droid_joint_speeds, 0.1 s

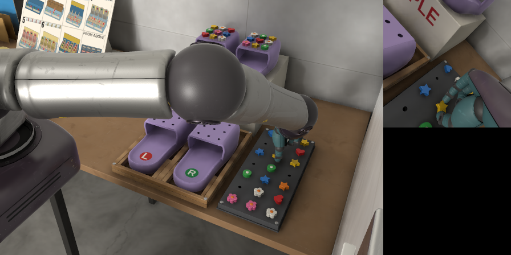R joints 77 81 51 73 -25 28 -62, 536 -360 21, 3 1 -100, 96 28 3, 8, tips 15 29 125, 16 61 126, 6 44 69, -10 41 60, -22 40 55. Torso joints 748. Base. Camera -233 -516 656, 71 37 -59, 46 -89 0

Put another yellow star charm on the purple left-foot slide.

[0.01, -0.24, -0.04, 0.21, 0.06, -0.07, 0.20, 1.00, 0.000, 0.000, 0.000, 0.000, 0.000, 0.000, 0.000, 0.000, 0.000, 0.000, 0.000, 0.000, 0.000, 0.000, 0.000, 0.001, 0.000, 0.000, 0.00]
